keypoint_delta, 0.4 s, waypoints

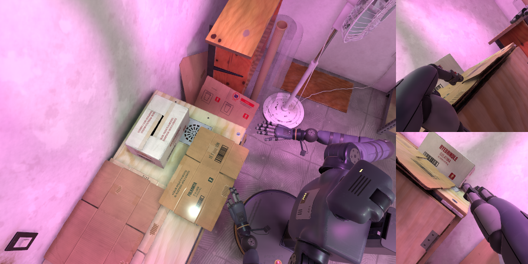R 381 1368 526, -58 81 11, -79 -59 15, 29, tips 55 104 74, 27 143 97, 4 153 102, -18 145 98, -40 123 85. L 182 1358 199, -21 71 67, 21 71 -68, 96, tips 15 12 123, 24 -103 125, 6 -106 125, -10 -41 66, -21 -39 60. Base. Camera 2161, 0 93 38, 100 0 0

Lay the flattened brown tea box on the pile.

R500500500497497501504502499t500500500i500500500m500500500r500500500l500501500 L520503503472481518471496482t500489501i500510500m500514500r500501500l501500500 B500500500
